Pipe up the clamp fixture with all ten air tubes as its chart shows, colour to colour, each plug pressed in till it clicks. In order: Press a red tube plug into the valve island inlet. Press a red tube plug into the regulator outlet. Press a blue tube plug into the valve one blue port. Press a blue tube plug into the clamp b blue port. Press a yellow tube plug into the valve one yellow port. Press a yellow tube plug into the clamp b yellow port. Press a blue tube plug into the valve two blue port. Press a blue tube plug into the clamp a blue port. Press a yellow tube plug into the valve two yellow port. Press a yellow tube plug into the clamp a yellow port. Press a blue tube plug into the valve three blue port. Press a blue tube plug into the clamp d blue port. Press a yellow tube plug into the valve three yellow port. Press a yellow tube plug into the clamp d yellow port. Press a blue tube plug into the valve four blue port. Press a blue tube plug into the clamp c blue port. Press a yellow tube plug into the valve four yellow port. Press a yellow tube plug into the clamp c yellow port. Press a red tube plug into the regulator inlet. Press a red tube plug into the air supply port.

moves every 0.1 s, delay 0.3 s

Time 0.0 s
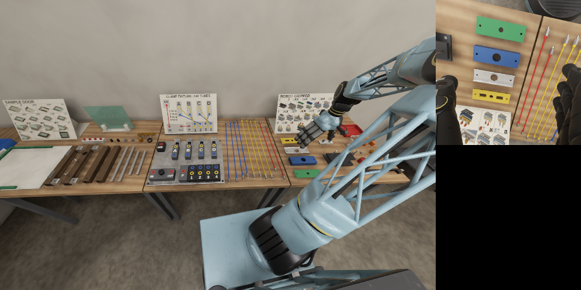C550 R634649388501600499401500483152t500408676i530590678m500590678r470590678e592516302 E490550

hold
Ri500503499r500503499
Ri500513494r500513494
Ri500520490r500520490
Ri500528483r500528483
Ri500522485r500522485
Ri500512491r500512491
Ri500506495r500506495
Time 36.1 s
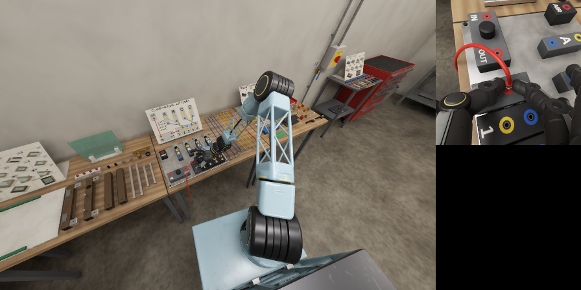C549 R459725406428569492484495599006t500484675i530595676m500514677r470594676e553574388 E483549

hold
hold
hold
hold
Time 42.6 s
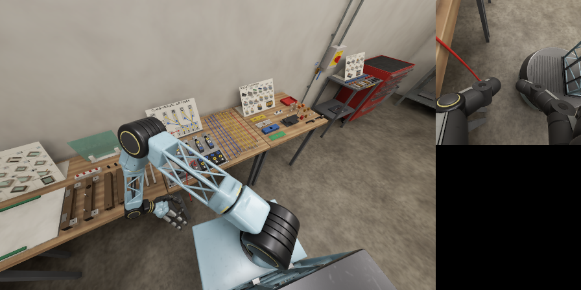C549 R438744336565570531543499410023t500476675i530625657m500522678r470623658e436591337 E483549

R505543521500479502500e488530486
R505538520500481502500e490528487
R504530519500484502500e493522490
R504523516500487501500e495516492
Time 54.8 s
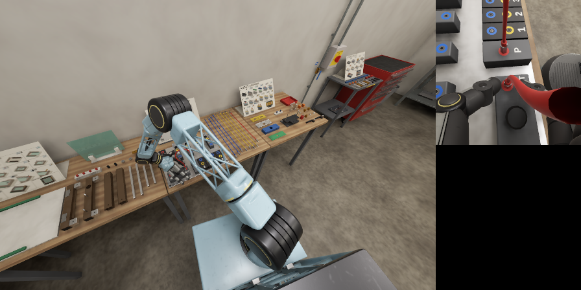C549 R436720396565573521533498406021t500477676i530620661m500521677r470619662e457578357 E483549

R487463470500510502500t500502500m500498500
R503465460500515504500t500503499i500499501m500495498r500499500
R517468451499520505500t500501500i500501500m500498500r500500499
R528470447499524506500t500502499m500497499r500500499
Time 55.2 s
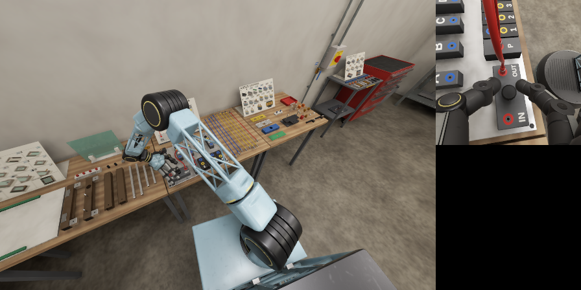C549 R427706389565574519529499404022t500477676i530624657m500521678r470625657e457572352 E483549

R535473448499527507500t500505499i500497503m500493498r500498502
R542476458500530508500t500502500i500499500m500498500r500501500
R548478470501532509500t500502499i500499500m500497499r500500501
R554480485502533510500t500508497i500496503m500488495r500495504
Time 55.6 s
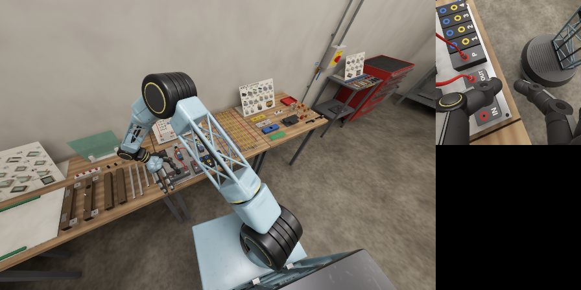C549 R434693368561579501500501400016t500479675i530625657m500518678r470624657e465555347 E483549

R557482496503534510500t500501501i500502499m500500501r500500499
R559485505504535510500t500502501m500501502r500502498
R558487509505536510500t500498501i500502498m500503502r500504497
R553492513506536508500t500507498i500497502m500489496r500497503
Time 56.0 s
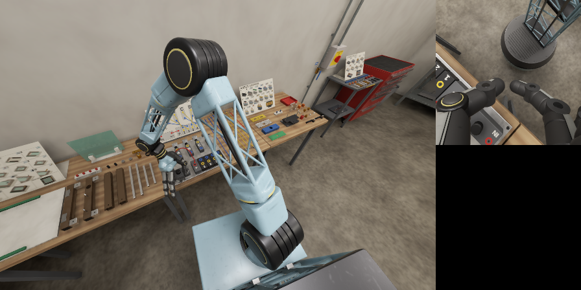C549 R454685356544587481457502410002t500484674i530622659m500509675r470621660e486536343 E483549

R546496515507536506500t500501501i500500499m500499501r500499500
R538502519507536504500t500502501m500499502r500500499
R534505521507536503500t500502501m500500502
R531508523507535502500t500504501m500497501
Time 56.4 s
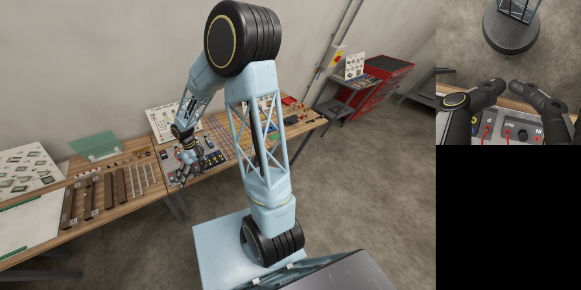C549 R476681360520594472418500443000t500486674i530622659m500507675r470623659e509522337 E483549

R530508523507535501500t500504500i500501500
R529508523507536499500t500501499m500498499r500501500
R529508522507536498500t500508496i500498502m500487494r500499502
R528509522508535498500t500504499i500493506m500494498r500494505
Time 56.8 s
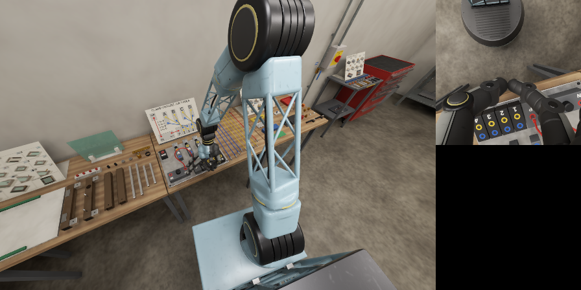C549 R490683369502597477400500493000t500487676i530624657m500508678r470624657e521518334 E483549

R527509522507535497500i500493506m500495498r500493506
R527509522507535496500t500503499i500492506r500493506
R526509523506535495500i500492506m500495498r500492506
R523510526505535495500i500493505
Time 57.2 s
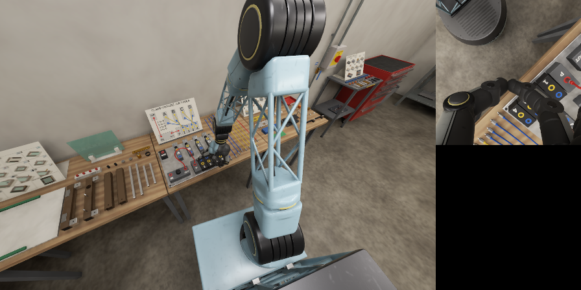C549 R500686377495599486408500538000t500488675i530623659m500507678r470623658e525517334 E483549

R518511530505535496500t500502499i500495504r500496503
R512512536504535497500i500497502r500497502
R507514540503536498500m500496498
R502516544504536499500
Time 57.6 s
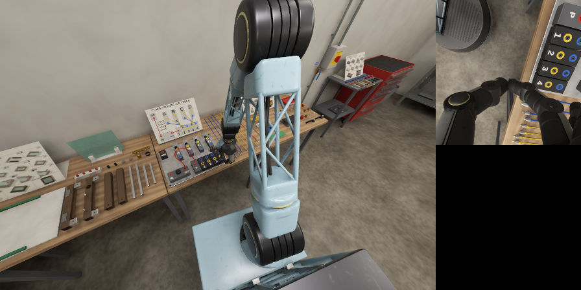C549 R512691389497600498445500584000t500488676i530613666m500508678r470613666e522519337 E483549

R499517547504536499500
R498517548504536499500
R497517549504535499500e463529523
R496517549505535498500e459533521
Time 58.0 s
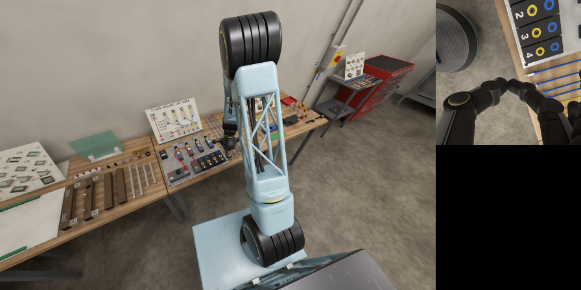C549 R516697406499600503495497600000t500488676i530610668m500508678r470611668e515526345 E483549

R496517549505536498500e458536520
R496518548504536498500e458541519
R496518548503534497500
R496522542503530497500
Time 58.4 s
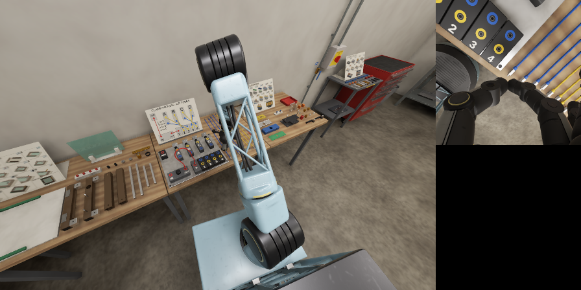C549 R515704427504600507547491588000t500488676i530610668m500508678r470611668e500539356 E483549

R496526534503525498500t500502498
R499529524502517498500
R499527515501511499500t500501499
R499521507m500497498
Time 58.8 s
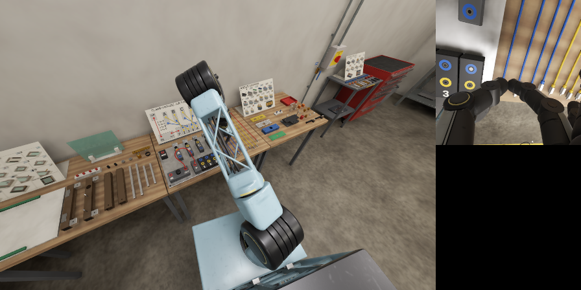C549 R515712446511599507582487556000t500488676i530610668m500508678r470611668e484558364 E483549

R500514502
R500507500t500502499m500497499
R500503499501500500500
hold
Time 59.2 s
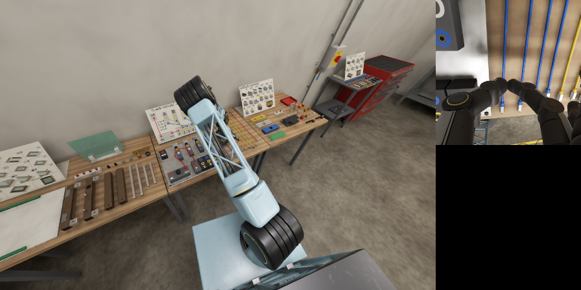C549 R514723452514599506589485544000t500487675i530610668m500507678r470611668e479572370 E483549

hold
R499504501
R499510502
R498518504
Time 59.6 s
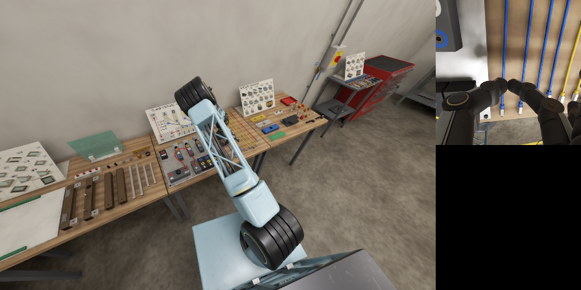C549 R514724452514599507589485543000t500487675i530610668m500508678r470611668e479573371 E483549

R498523505500501500500
R499524505
R499522504
R500517502
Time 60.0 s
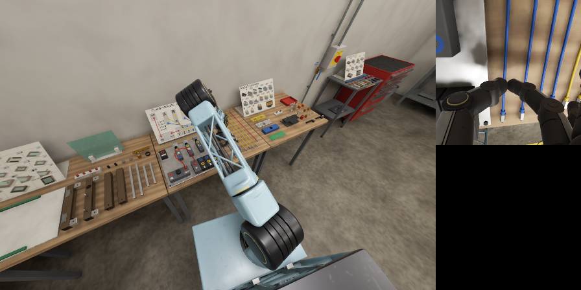C549 R513729453514599507589485543000t500487675i530610668m500508678r470611668e478576373 E483549

R501512500
R504506501
R508506502500499500500t500509496i500501499m500485492r500501500
R513506501500498500500t500517492i500498501m500473484r500498501
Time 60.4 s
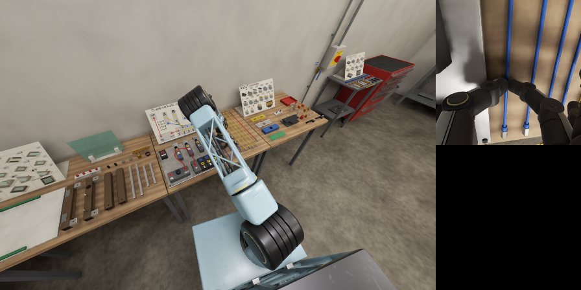C549 R513737454514599506589485543000t500488675i530610668m500508678r470611668e478583376 E483549

R518506497500498499500t500522489i500493504m500466479r500495503
R520505487i500492505
R519505477500499499500i500492505r500493504
R519505469i500492504r500492504
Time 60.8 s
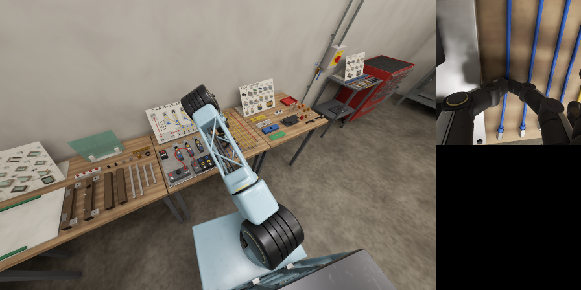C549 R516738455513599507588485544000t500490673i530610668m500506677r470610669e481583378 E483549

R519504465t500520490i500493504m500466479r500493504
R519504464i500494503r500494503
R518504464m500465479r500494503
R519504464t500521490r500496502
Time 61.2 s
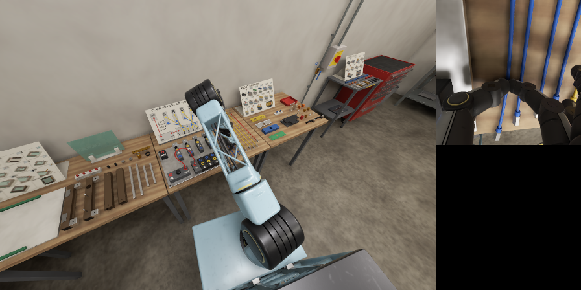C549 R523738448514599508588484546000t500491673i530601673m500507677r470603672e486578378 E483549

R518504466r500497501
R514504473
R510504481
R505504489
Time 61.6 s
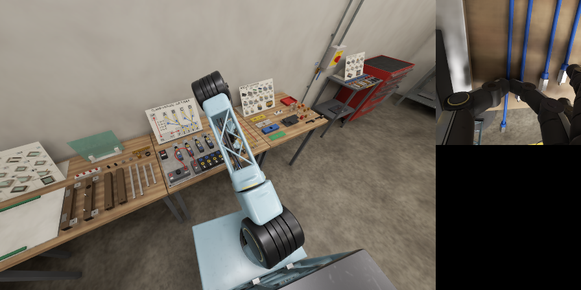C549 R531738432514599508588484545000t500491673i530595676m500507677r470596676e492570377 E483549

hold
R501504497
hold
hold
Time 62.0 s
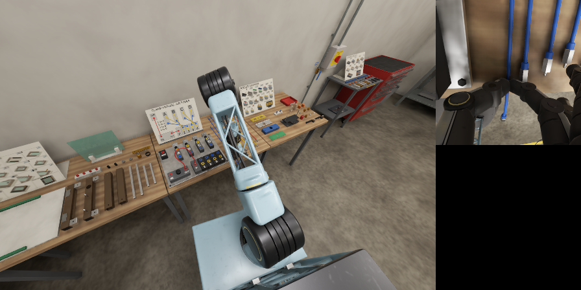C549 R534738426514599508588484545000t500491673i530595676m500507677r470594676e497566377 E483549

hold
R501501497500500500500
R501498497t500520490r500501500
R502493494500502499500t500514494i500507496m500474486r500508496
R503489489501504497500t500504499i500517491m500490496r500520489
R504492479501509494500t500493501i500522486m500506500r500522487
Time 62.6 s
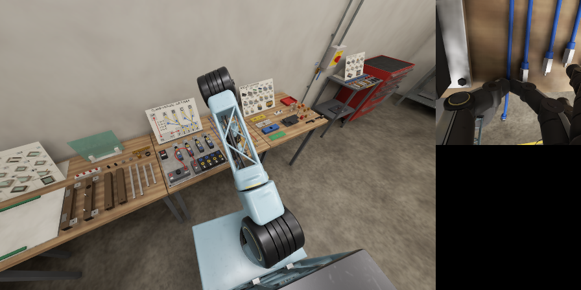C549 R534738426514599507588484545000t500491674i530595676m500507677r470594676e498566376 E483549

R507498470501513491500t500496501i500520486m500504500r500522485
R508504465501515489500t500494501i500514489m500506500e441520479
R509506464501516489500t500497501i500509493m500503501r500507494e438527478
R509510470501514490500t500495501m500505501r500503497e447531483
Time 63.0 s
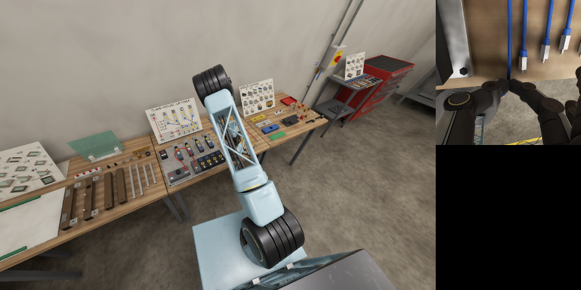C549 R535734421518598507590481539000t500489675i530610668m500508678r470612667e492564373 E483549

R507513478500510492500t500492500m500508500
R504513488t500491500m500509500
R501510495500502498500
R500506499
